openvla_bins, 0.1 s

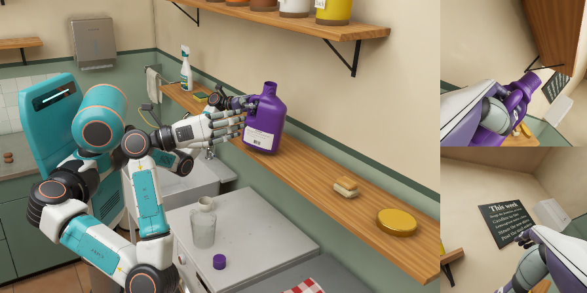R 10 -70 958, 73 -22 65, 65 -10 -76, 93, tips 15 -10 122, 21 103 119, 4 105 123, -13 105 119, -28 101 98. L 144 -161 1549, 32 42 -85, -93 33 -18, 0, tips 16 -51 114, 24 -51 119, 6 -36 106, -10 -32 98, -18 -36 97. Camera 1202, 0 -90 -44

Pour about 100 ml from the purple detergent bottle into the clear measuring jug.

128 128 128 128 128 128 255 128 128 128 128 128 128 128 128 128 128 128 128 128 128 128 111 129 125 128 128 128 0 128 128 128 128 128 128 128 128 128 128 128 128 128 128 128
